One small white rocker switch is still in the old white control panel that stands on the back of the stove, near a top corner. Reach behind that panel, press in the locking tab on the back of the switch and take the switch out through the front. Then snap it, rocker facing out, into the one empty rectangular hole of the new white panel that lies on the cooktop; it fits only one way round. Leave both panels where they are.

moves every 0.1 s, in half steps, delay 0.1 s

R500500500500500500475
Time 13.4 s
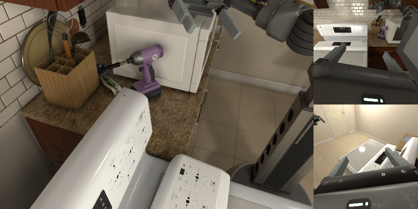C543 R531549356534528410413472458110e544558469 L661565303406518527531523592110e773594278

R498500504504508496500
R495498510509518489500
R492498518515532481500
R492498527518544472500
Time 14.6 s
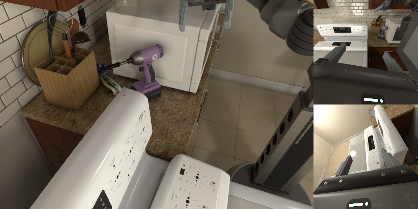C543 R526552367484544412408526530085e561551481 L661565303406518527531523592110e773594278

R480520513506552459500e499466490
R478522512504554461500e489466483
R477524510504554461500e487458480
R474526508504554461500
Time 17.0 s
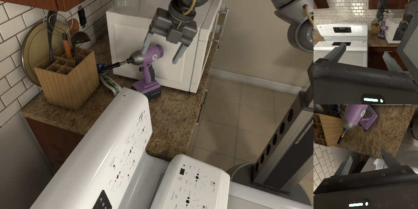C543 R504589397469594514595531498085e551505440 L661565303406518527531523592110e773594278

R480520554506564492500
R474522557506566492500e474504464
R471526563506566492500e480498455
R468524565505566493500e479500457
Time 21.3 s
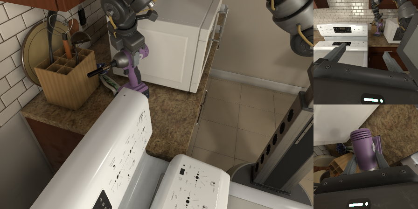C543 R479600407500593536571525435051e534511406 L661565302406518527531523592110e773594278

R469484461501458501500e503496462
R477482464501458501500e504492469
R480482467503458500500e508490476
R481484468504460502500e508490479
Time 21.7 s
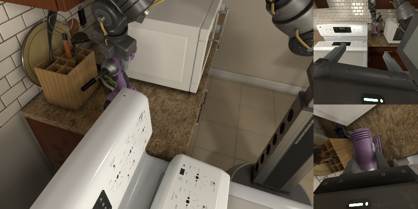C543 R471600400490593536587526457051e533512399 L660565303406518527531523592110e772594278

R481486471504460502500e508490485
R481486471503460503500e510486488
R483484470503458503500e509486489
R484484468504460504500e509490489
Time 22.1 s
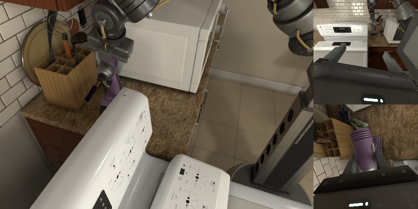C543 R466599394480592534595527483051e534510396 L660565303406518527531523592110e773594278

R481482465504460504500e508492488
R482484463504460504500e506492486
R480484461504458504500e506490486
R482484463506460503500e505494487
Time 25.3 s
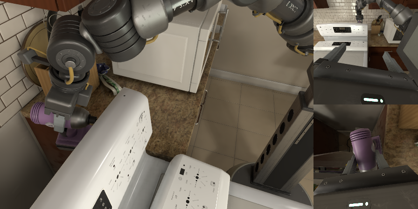C543 R449598340466594510506492599051e536522362 L660565303406518527531523592110e773594278

R507486505504500502500
R512480508
R517476512504500504500
R516476515
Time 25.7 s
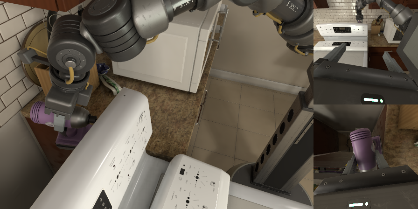C543 R449598341466594510506491599051e536522362 L660565303406518527531523592110e773594278

R514480515
R511484512
R508488509503500500500
R508490509
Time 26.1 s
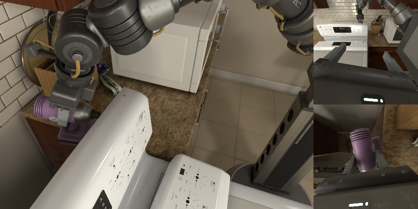C543 R451596343465593511507491599051e538518364 L661565303406518527531523592110e773594278

hold
R508486506 L508498503
hold
hold
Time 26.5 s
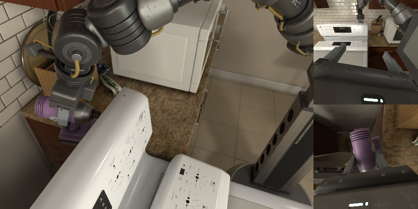C543 R451596343465593511508491599051e538518364 L660565302406518527531523592110e773594278

hold
R508488506e497500508
R510488507e495500510
Re498498507
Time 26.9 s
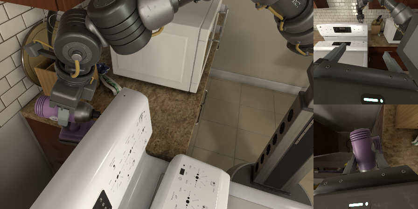C543 R451596343465593511508491599051e537518365 L660565302406518528531523592110e773594278

hold
hold
hold
hold
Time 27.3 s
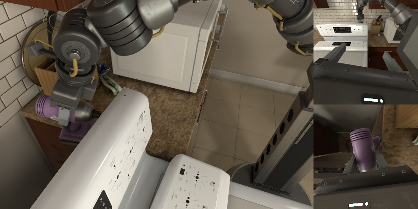C543 R451596343465593511508492599052e536519366 L660565302406518527531523592110e773594278

R508490506
hold
R511490506
R513490505
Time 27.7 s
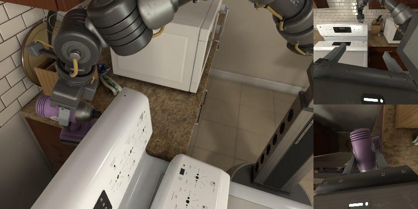C543 R451597343466593511508492599051e537519366 L660565302406518528531523592110e773594278

hold
hold
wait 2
R511486506
R513486505
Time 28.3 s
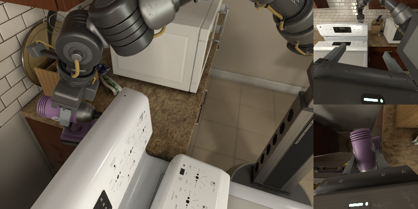C543 R452597343466593511508492599051e537518366 L660565302406518527531523592110e773594278

R514486503
R513486505e497498508
Re497500508
hold
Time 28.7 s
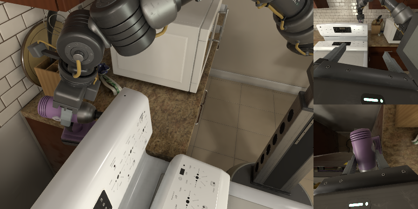C543 R452597343465593511508491599052e537518366 L660565302406518527531523592110e773594278

hold
hold
R505488506
R503490509
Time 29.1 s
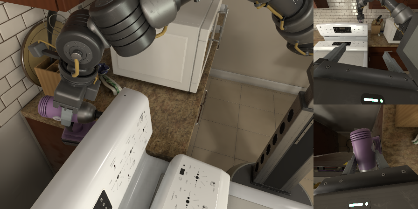C543 R452597343465593511509492599051e536518367 L660565302406518527531523592110e773594278

R501490510
R500490511
hold
hold
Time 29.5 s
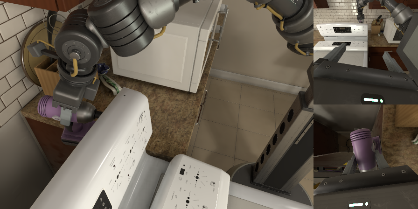C543 R452597344466593511509492599052e536519367 L661565302406518527531523592110e773594278

hold
R503490509
R501490510
hold
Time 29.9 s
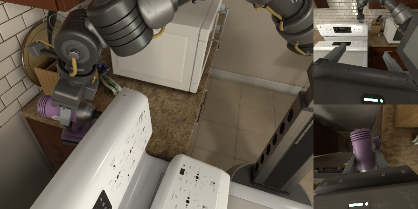C543 R452597344466593511509492599052e535519367 L661565302406518527531523592110e773594278

hold
hold
R504490507
hold
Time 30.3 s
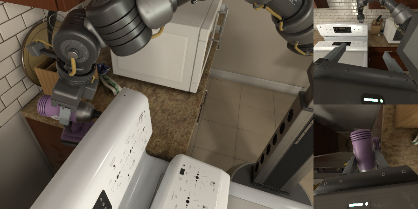C543 R451597344466593511509492599052e535520368 L661565302406518528531523592110e773594278

R507490507
R511488506
R515486505
R520484504
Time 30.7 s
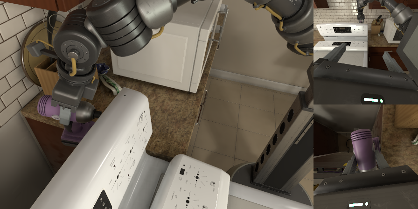C543 R451597344466593511509492599052e535519368 L660565302406518528531523592110e773594278

R520484504
hold
hold
R511488506
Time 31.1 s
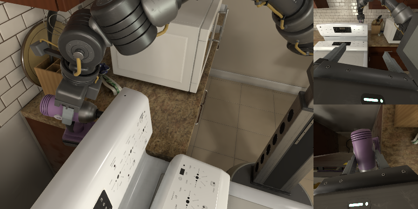C543 R453596344465593511509492599052e536518368 L660565302406518528531523592110e773594278

hold
hold
R505490493504484499500
R499494479504474496500
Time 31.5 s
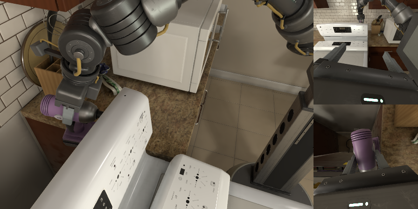C543 R453597344465593511509492599052e536517368 L660565302406518527531523592110e773594278

R497496467504466496500
R500496465504466496500
R505496468504468496500
R511494474504474496500
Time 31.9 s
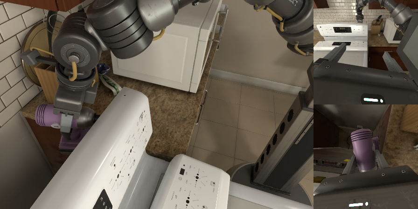C543 R452598338467594506492491599052e535520366 L661565302406518527531523592110e773594278

R512490483504482499500
R514488492
hold
hold
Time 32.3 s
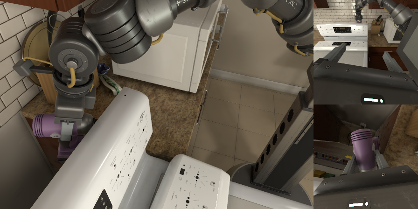C543 R453599334469595503481490598052e535521364 L660565302406518527531523592110e773594278

hold
hold
R508486506
hold
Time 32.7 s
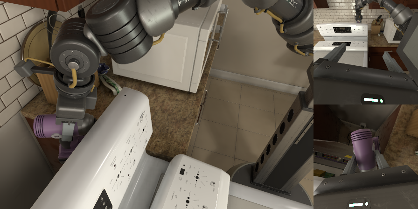C543 R453599334469595503481490598052e536521364 L660565302406518528531523592110e773594278

hold
R510486505
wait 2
R513486502
R514484503
hold
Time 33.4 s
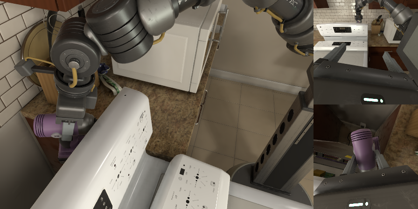C543 R453598334468595503482490598052e536521365 L660565302406518527531523592110e773594278

R514486503
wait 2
R517486501
R518486499
R521484497
R523484495
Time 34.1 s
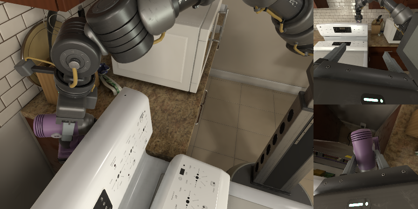C543 R453598334468595503481490598052e536520365 L660565302406519528531523592110e773594278

hold
hold
hold
hold
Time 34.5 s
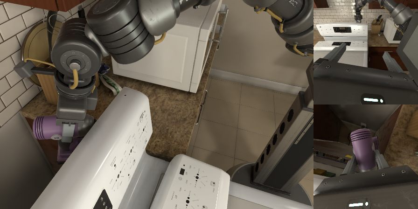C543 R453598333468595503480490598051e536520364 L660565302406519528531523592110e773594278

R521484502
R521482502
R522482506501502499500
R519484512501506499500
R521484516503510497500
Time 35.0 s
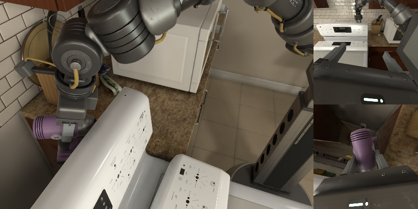C543 R453598333468595503481490598051e537520364 L660565302406519527531523592110e773594278

R521486519503510497500
R519484518503510497500
R521486516502510496500
R521486516502510496500
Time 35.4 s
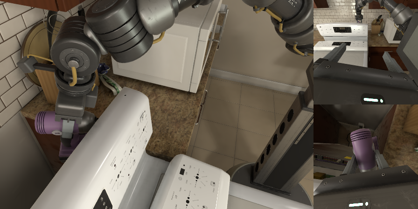C543 R453598336469595506489490599051e536520365 L660565302406519527531523592110e773594278

R522486518502510496500
R522486518503510497500
R522486518503508497500
R523486516503506497500
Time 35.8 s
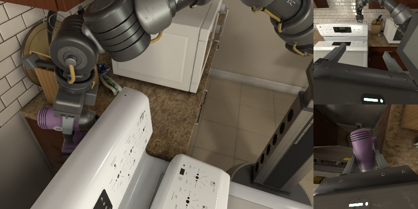C543 R453599339471595508497490599051e536520366 L660565302406519527531523592110e773594278

R522486518503508497500
R523486516503508497500
R523486516501506499500
R522484509501502499500
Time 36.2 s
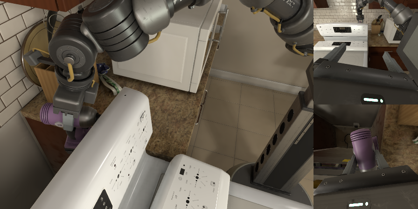C543 R453599342472595510504490599051e535521366 L660565302406519527531523592110e773594278

hold
hold
R523484501
hold
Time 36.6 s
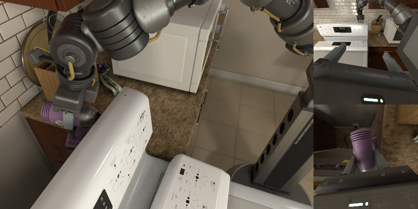C543 R453599343472595511506491599051e535521366 L660565302406519527531523592110e773594278

R518486499
R514486495
R507482490503496503500
R500478492503500509500
